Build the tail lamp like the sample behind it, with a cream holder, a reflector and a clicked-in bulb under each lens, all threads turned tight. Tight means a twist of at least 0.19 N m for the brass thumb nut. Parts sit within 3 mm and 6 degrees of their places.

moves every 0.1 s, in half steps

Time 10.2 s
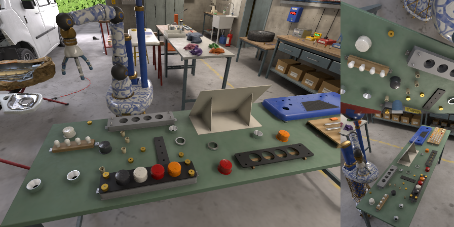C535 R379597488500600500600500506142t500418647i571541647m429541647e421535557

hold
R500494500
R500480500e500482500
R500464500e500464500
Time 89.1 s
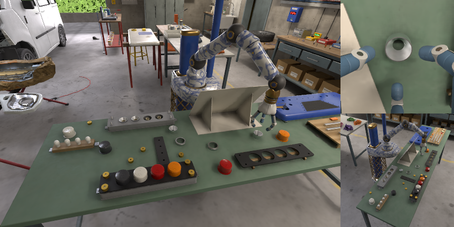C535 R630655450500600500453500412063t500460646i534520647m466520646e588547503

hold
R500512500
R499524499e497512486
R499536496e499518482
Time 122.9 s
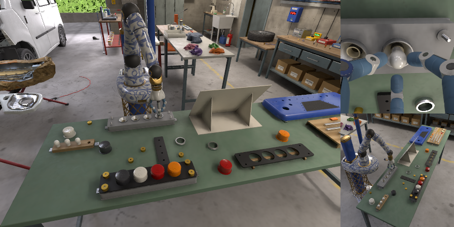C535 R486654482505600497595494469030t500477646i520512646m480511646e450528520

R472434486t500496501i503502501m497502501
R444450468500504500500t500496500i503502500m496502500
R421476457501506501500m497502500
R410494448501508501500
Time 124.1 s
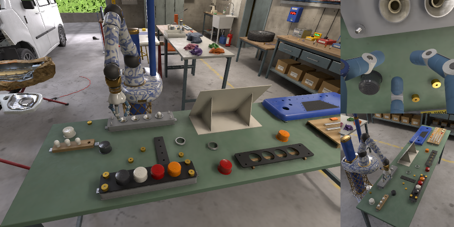C535 R433646453503600499590497456038t500473646i523514646m476514646e429529517

R406500450500508503500
R407500448500508503500
R407500448500506503500
R408500450500506503500
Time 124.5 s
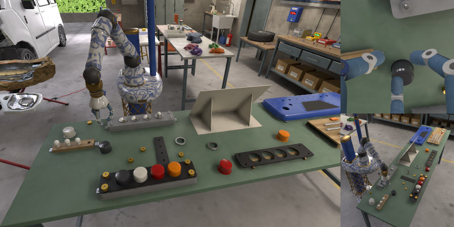C535 R413646442501600499588499452038t500473646i523514646m476514646e421535510

R408500450500506503500
R408500450500508503500
R408500450499508501500
R415500451499508501500
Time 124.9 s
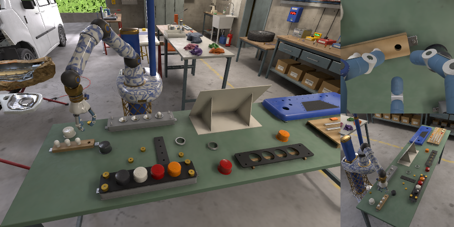C535 R394646431501600500585499447038t500473646i523514646m476514646e413544503

R424502457500506503500
R448512470
R470520484499502501500
R489514494
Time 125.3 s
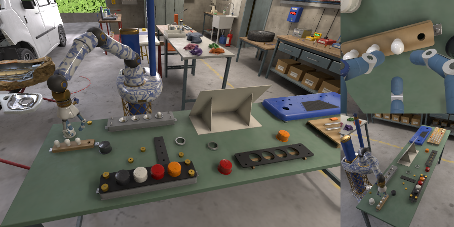C535 R384648426500600500584500445038t500473646i523514646m476514646e408553497

hold
hold
R501500501
R501502501
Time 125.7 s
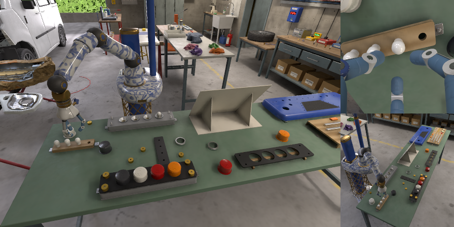C535 R384649426500600500584500445038t500473646i523514646m476514646e408554497

R501512499
R501524499
R501538499
R503546500
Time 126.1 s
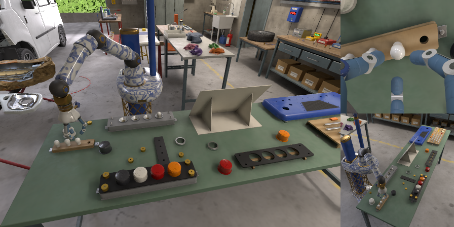C535 R384655426500600500583500445038t500473646i523514646m476514646e407556496

R501544499
R501538499
R500530500
R501526501
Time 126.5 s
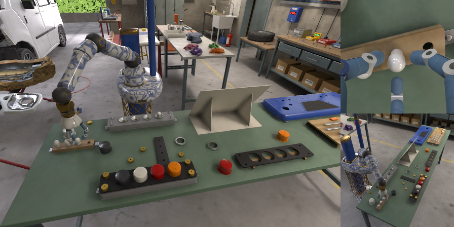C535 R385663426500600500583500445038t500473646i523514646m476514646e407559493

R500516500
R500504500
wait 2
Rt500502500i498499500m502499500
Rt500504500i496498500m504498500
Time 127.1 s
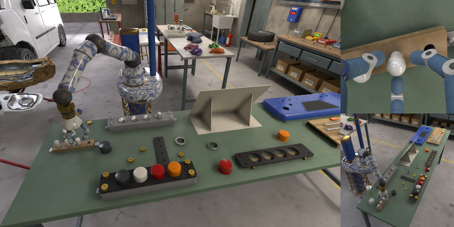C535 R385664426500600500583500445036t500474646i523513646m477513646e406560493

Ri496498500
Rt500504500i496498500m504498500
Rt500504500i496497500m504498500
Rt500504500i496497500m504498500
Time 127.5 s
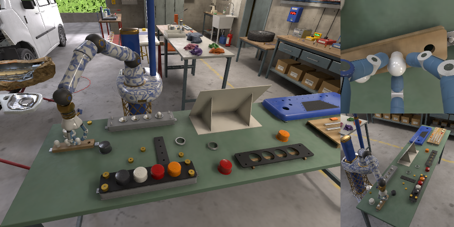C535 R385664426500600500583500445025t500479646i518510646m482511647e406560493

Rt500504500i496497500m504498500
Rt500504500i496498500m504497500
Rt500499500i501500500m502499500
Rt500507497i490494495m510494495
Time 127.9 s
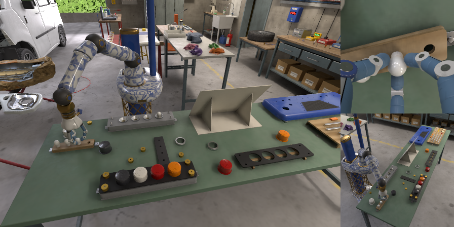C535 R385664426500600500583500445022t500480647i517509647m484509647e406560493

Rt500515492i480489488m519489488
Rt500516492i480489488
Rt500514493i482490489m517491490
Ri482489489
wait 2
